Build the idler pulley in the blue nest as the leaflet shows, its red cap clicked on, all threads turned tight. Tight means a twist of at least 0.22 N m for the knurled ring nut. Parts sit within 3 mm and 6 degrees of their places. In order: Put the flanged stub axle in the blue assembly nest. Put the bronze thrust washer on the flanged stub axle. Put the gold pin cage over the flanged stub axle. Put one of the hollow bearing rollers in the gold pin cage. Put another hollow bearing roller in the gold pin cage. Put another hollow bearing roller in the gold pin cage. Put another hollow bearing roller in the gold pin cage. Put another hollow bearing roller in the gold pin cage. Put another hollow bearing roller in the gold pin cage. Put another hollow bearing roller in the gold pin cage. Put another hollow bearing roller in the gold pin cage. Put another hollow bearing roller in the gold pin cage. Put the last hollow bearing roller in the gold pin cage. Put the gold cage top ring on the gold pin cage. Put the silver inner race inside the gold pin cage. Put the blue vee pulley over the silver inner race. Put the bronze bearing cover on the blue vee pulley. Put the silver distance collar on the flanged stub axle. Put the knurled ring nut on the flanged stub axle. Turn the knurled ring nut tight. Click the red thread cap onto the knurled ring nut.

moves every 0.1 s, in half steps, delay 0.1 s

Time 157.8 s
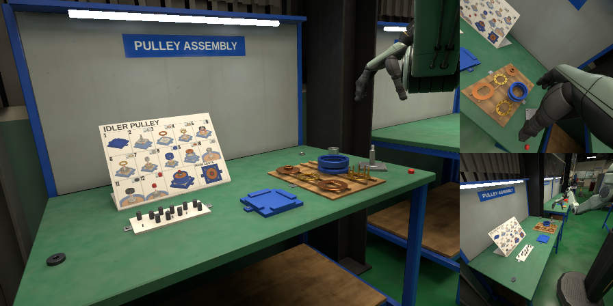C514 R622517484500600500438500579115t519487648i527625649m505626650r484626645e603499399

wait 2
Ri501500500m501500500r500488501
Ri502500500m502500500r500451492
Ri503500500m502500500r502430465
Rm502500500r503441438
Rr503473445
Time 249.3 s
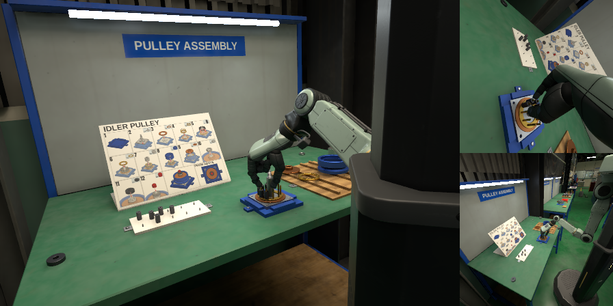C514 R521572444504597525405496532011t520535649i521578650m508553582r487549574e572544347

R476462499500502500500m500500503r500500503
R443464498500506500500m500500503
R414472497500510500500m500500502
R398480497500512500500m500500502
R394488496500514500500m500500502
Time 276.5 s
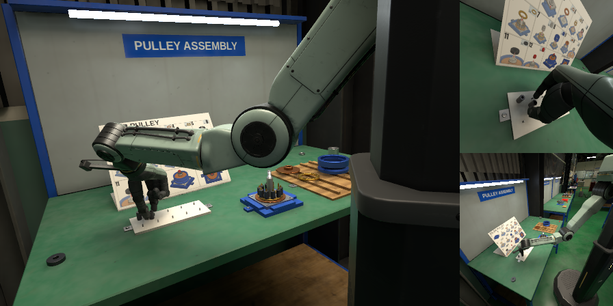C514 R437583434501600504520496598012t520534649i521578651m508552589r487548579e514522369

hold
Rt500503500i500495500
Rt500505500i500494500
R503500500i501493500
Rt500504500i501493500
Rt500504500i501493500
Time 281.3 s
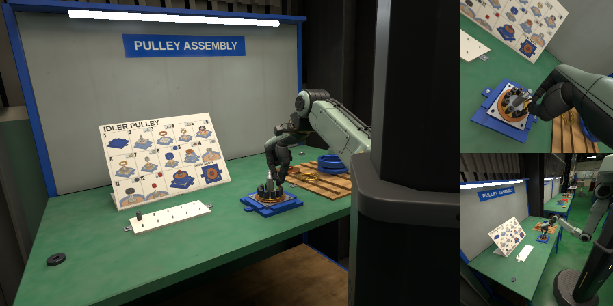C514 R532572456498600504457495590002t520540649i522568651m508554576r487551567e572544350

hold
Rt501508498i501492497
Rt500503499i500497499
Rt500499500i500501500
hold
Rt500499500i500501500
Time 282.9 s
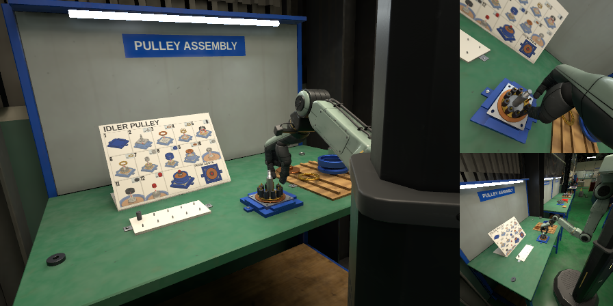C514 R532571456498600504457495590012t519534649i521579650m508553585r487549579e572544350

R469440495m500500503
R445434491500498500500
R423444487499496498500
R409458483497496500500m500500501
R401470482498496501500
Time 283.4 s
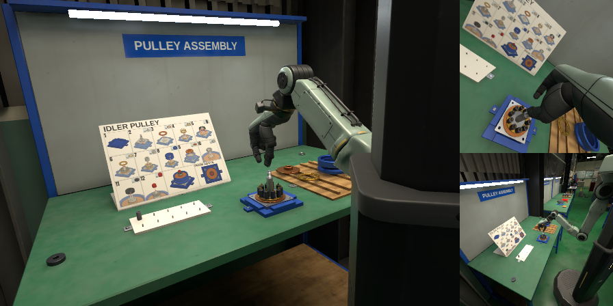C514 R518555453499600504455495589012t519534649i520578650m508553589r487549579e568543357

R399480480500496500500
R399488480500496500500
R398492482500496503500
R398498482500494503500
R399504480498494501500
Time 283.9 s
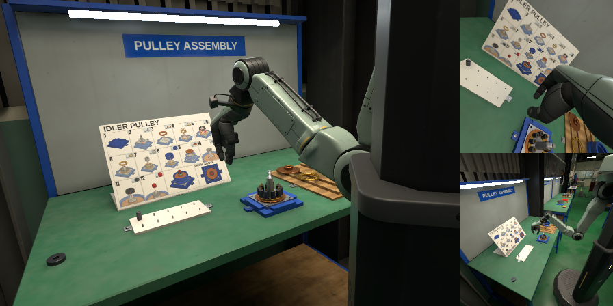C514 R490551447498600504452496588012t519534649i520578650m508553589r487549579e558541365

R398508479500494500500
R397510480501494502500
R399516480500496503500
R401520482500496503500
R401526482501496502500
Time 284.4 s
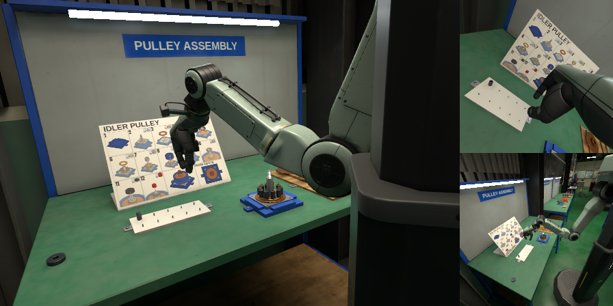C514 R461554441498600503448496585012t519534649i520578650m508553589r487549579e544537369

R404532482501496502500
R406540482500496503500
R412548483500496503500
R422560485
R438568489501498502500
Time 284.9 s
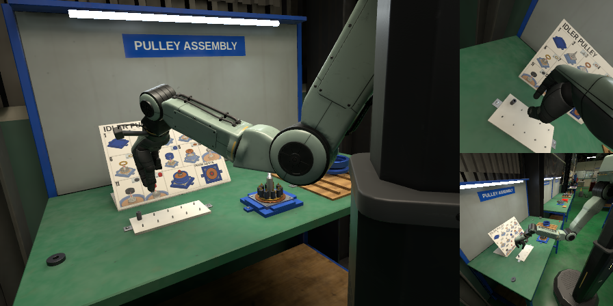C514 R435565436498600503445496583012t519534649i520578650m508553589r487549579e531531371

R464570494
R485562497
R498548501
R504532502
R504518502
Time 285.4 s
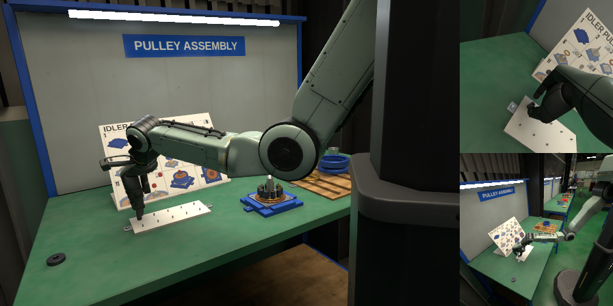C514 R428581435498600504444496583012t519534649i520578650m508553589r487549579e526529370

hold
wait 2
Rt500502500i500499500
Rt500505500i501495500
R502500499t500505500
Rt500505500i501495500
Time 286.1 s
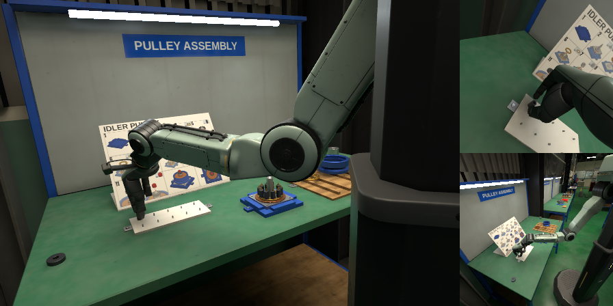C514 R428583435498600504444495583009t520536649i521576650m508553589r487549579e526529370

Rt500505500i500495500
Rt500504500
Rt500501500i500499500
Rt500504498i500496498
Rt500508497i501492497m500500497r500500497
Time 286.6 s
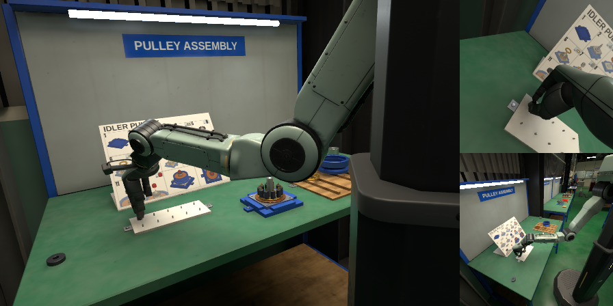C514 R428583435497600504444495583002t520541649i521571651m508553589r487549579e527530370

Rt501510497i502490497m500500496
R500496500r500500496
R500480500m500500496r500500497
R503462500m500500496r500500497
R515450503500498500500m500500496r500500497
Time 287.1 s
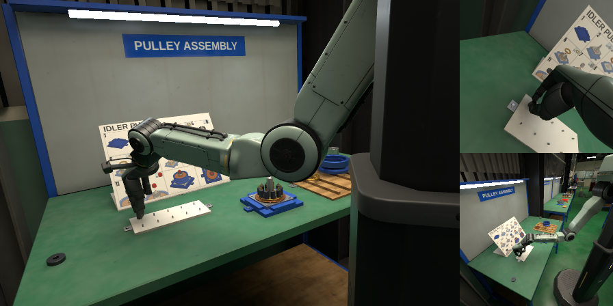C514 R428581435498600504444495583000t519542648i522570650m508553585r487549575e527530370

R535444507m500500496r500501497
R560444515500494500500
R581450518499490498500m500500497r500501497
R595458522499490498500m500500497r500501497
R599464524500488500500
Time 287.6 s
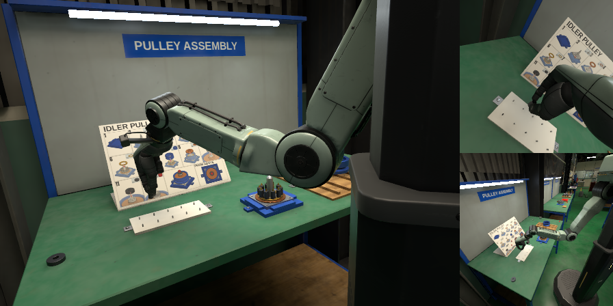C514 R441567437497600504440495580000t519542648i522570650m508553579r487550571e534533370

R599470524499486498500m500501498r500501498
R600472522499486498500
R602476524499484498500
R603480526499484498500
R603482526499484498500
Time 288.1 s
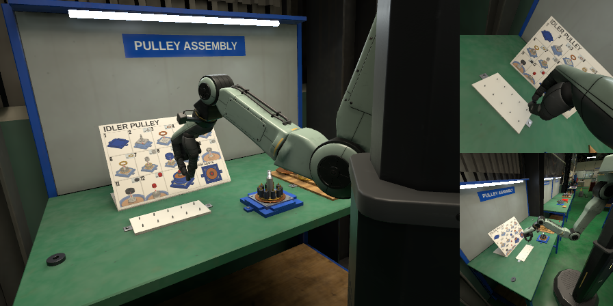C514 R468558444496600503430495572001t519542648i522570650m508554576r487551567e550538369

R604484524499484498500
R604488524499484498500
R604492524499486498500
R603498526500486500500
R604504527500486500500
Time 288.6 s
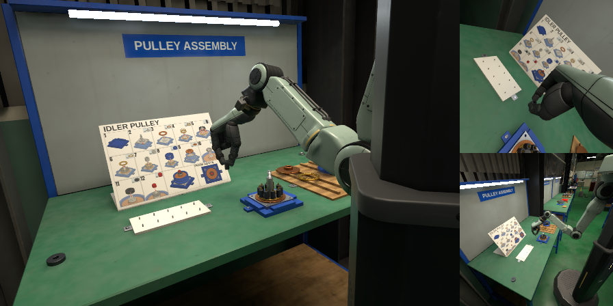C514 R496554451496600503421495561001t519542648i522570650m508554576r487551567e561540369

R603512526499488498500
R600522522500490497500
R585540520500492497500
R565554515499494498500
R536552509t503509497r500501500
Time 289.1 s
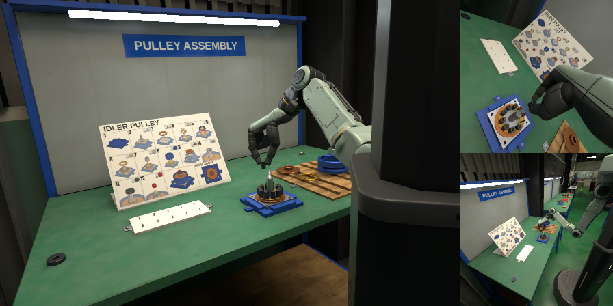C514 R524559458496600502414495551001t519542648i522570650m508554576r487551567e568541369

R514542504
R503524500
hold
hold
hold
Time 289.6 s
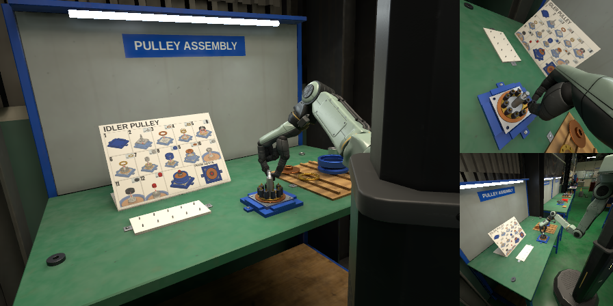C514 R529568459496600502414496550001t521542648i522570650m508554576r487552567e570542367

R500506503
R500512503
R500514500
R502512499t500509498
R500508500
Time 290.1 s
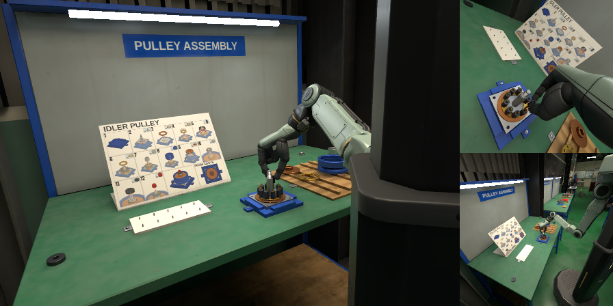C514 R529571459496600502414496550001t521542648i522570650m508554576r487552567e570542367

hold
hold
hold
Rt500505499i500496499
Rt500501500i500501500
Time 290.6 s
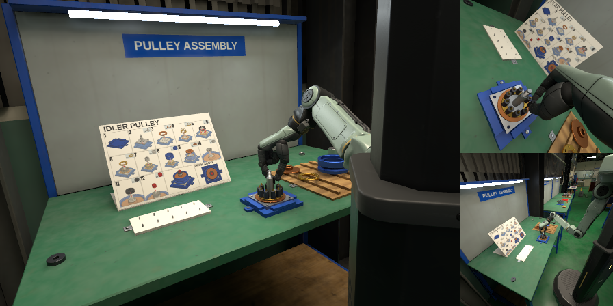C514 R529571459496600502414496550001t520542649i522570650m508554576r487552567e570542366

Rt500499500
hold
Rt500499500i500501500
Rt500499500
Rt500495500i499505500m500500501r500500501
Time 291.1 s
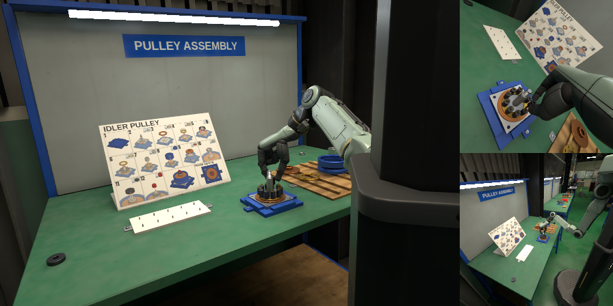C514 R529571459496600502414496550004t520540649i522572650m508554576r487552567e570542366

Rt500492500i499508500m500501504r500498505
Rt500489500i498511500m500499508r500497508
Rt500489500i498511500m500496507r500497508
Rt500489500i499511500m500499507r500499506
Rt500489500i500511500m500500506r500500504
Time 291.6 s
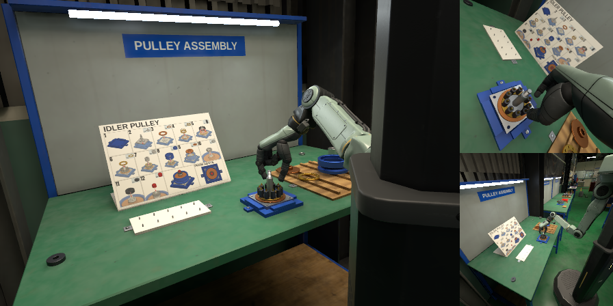C514 R529571459496600502414496550022t520527649i520585650m508552584r487549576e570542366

Rt500488500i500511500
Rt500488500i500511500r500500502
Rt500489500i500511500
Rt500489500i500511500
Rt500491500i500508500
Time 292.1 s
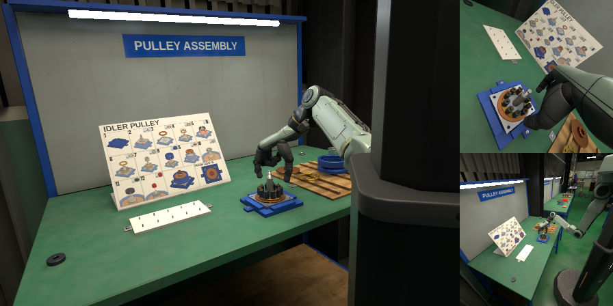C514 R529571459496600502414496550049t519510649i520603650m508552589r487549580e570542366

hold
hold
hold
R501488502
R504468502
R519454516497506503500
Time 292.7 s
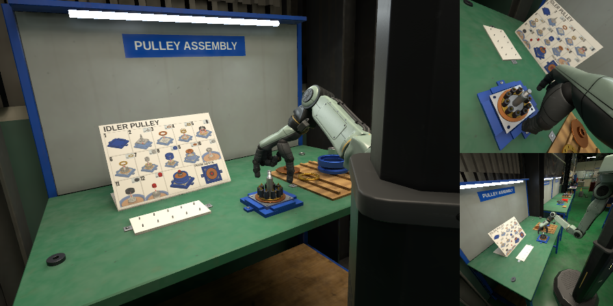C514 R529570459496600502414496550060t519502649i520609650m508552589r487549580e570542367

R538456536494514505500
R558468553491520508500
R570482564489526509500
R573496564488528510500
R570506561488530510500
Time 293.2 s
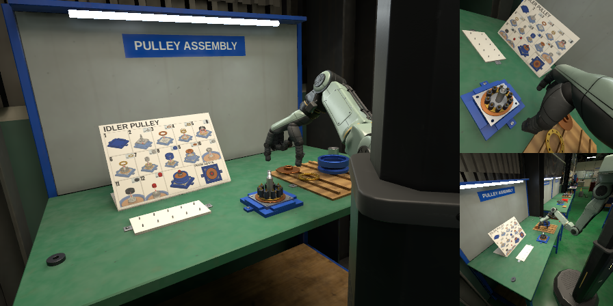C514 R540561470490599497422494563060t519502649i520609650m508552589r487549580e573539378

R570514561488530510500
R569522562488530510500
R567534561489528509500
R563546556491526508500
R550550544494520505500
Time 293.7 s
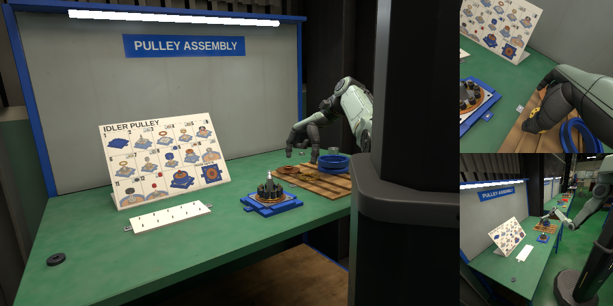C514 R559566487477597488443497582060t519502649i520609650m508552589r487549580e580534390

R530550527497512503500
R515540511
R503518503
R500504500
hold
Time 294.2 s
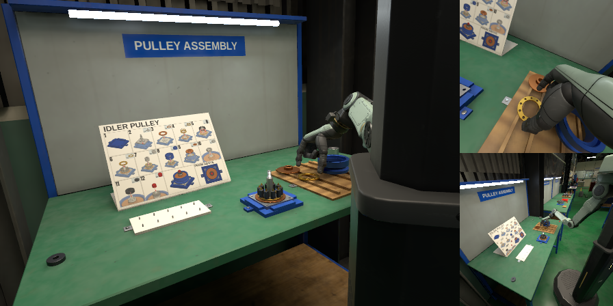C514 R567576494473595487452498588060t519502649i520609650m508552589r487549580e583531394

hold
R499516498
R499530498499502498500
R500532497
R502526499
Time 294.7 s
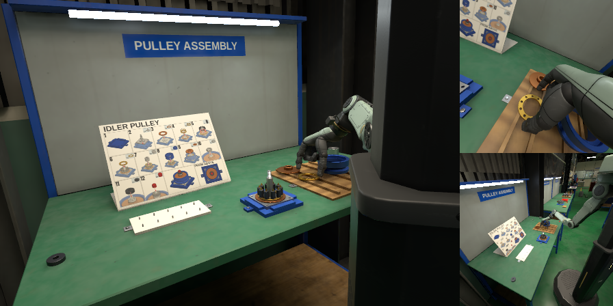C514 R567580494474596487452499588060t519502649i520609650m508552589r487549580e583532393

R500522500
R500518500
R500510500
hold
hold
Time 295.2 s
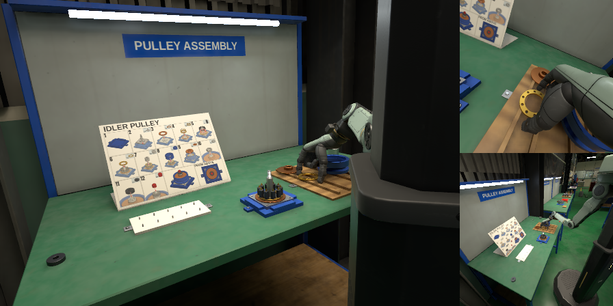C514 R567585494474596487453499588060t520502649i520609650m508552589r487549580e583532393

Rt500502500i500498500
Rt500504500i500497500
hold
Rt500504500i500497500
Rt500504500i500497500
Ri500497500
Rt500504500i500497500
Rt499504500i499497500
Rt499504500i499497500
